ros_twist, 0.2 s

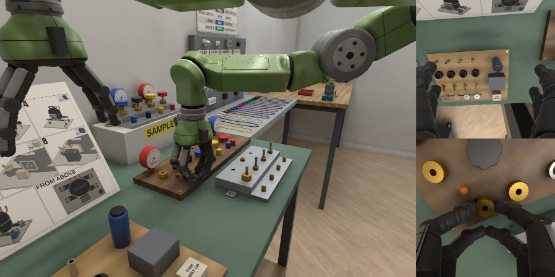R 507 51 19, 0 0 -100, -32 -95 0, 20, tips 18 -18 146, 18 18 146, -18 7 142, -18 -6 142. L 529 324 213, 0 0 -100, 0 -100 0, 126, tips 18 74 147, 18 -74 147, -18 -74 147, -18 74 147. Base. Camera 156 473 323, 55 -76 -35, -81 -59 0

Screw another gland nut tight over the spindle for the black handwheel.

right_twist: {linear: {x: -0.079, y: -0.077, z: 0.087}, angular: {x: 0.00, y: 0.00, z: 0.20}}
right_gripper: {position: 0.005}
right_thumb: {thumb_x: 0.000, thumb_y: 0.000, thumb_z: 0.000}
right_index: {index_x: 0.000, index_y: 0.000, index_z: 0.000}
right_middle: {middle_x: 0.000, middle_y: 0.000, middle_z: 0.000}
right_ring: {ring_x: 0.000, ring_y: 0.000, ring_z: 0.000}
left_twist: {linear: {x: 0.000, y: 0.000, z: 0.000}, angular: {x: 0.00, y: 0.00, z: 0.00}}
left_gripper: {position: 0.126}
left_thumb: {thumb_x: 0.000, thumb_y: 0.000, thumb_z: 0.000}
left_index: {index_x: 0.000, index_y: 0.000, index_z: 0.000}
left_middle: {middle_x: 0.000, middle_y: 0.000, middle_z: 0.000}
left_ring: {ring_x: 0.000, ring_y: 0.000, ring_z: 0.000}
cmd_vel: {linear: {x: 0.000, y: 0.000}, angular: {z: 0.00}}
